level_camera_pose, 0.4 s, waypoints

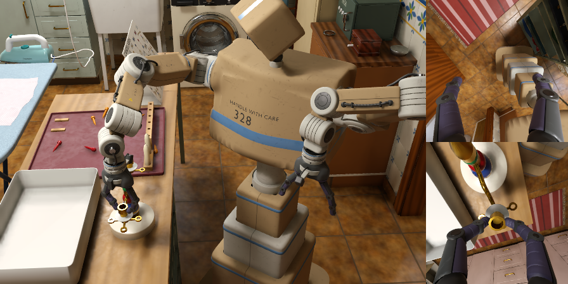R -274 911 954, -1 100 0, 94 1 -34, 24, tips 0 -20 146, 0 20 146. L 246 853 912, 0 100 0, -85 0 53, 126, tips 0 75 146, 0 -74 147. Base. Camera 1894, -1 58 81, 100 1 0
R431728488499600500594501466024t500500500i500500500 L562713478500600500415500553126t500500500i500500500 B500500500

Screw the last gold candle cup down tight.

R432728488500600501532501405009t500511496i500485495
